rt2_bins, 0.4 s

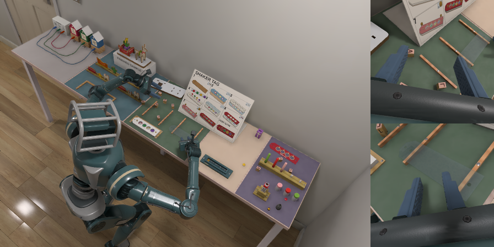R 511 -123 54, 38 75 -54, 89 -46 0, 30. L 537 173 186, 61 -54 -58, -66 -75 0, 70. Base. Camera -270 -874 1518, 45 44 -77, 76 -64 8

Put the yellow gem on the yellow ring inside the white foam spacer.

0 163 61 128 127 129 90 185 128 128 128 128 128 128 94 128 128 128
